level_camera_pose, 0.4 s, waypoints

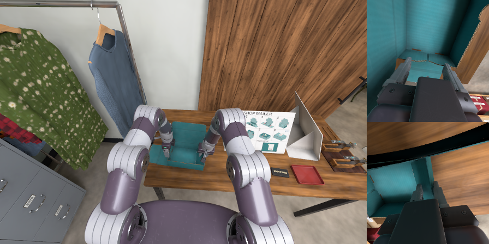R 129 837 466, -7 99 15, 98 10 -15, 29. L -97 824 495, 0 100 0, -15 0 -99, 82. Base. Camera 905, 0 74 67, 100 0 0
R532709366493599515598510485029 L476706374500600500485500401082 B500500500

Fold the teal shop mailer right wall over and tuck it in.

R533716367502593537599504485028 L476708373501600501485501401081
